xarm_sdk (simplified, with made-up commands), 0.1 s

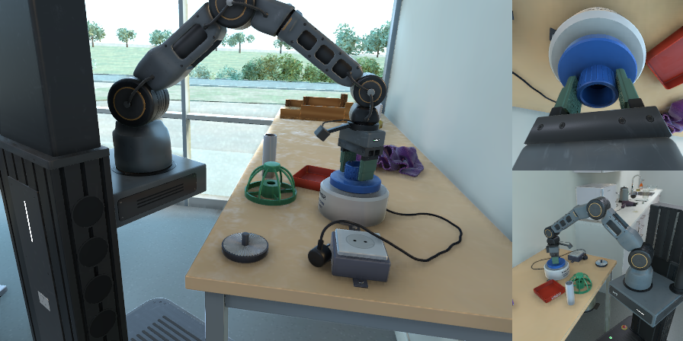R 312 -463 109, 1 0 -100, 48 88 0, 54. Base. Camera -479 -735 382, 77 55 -33, 59 -81 4
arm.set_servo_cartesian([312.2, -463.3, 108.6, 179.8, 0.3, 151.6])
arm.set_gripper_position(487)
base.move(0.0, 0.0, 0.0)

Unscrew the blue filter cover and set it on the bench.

arm.set_servo_cartesian([312.3, -463.3, 110.3, 180.1, 0.0, 178.9])
arm.set_gripper_position(400)
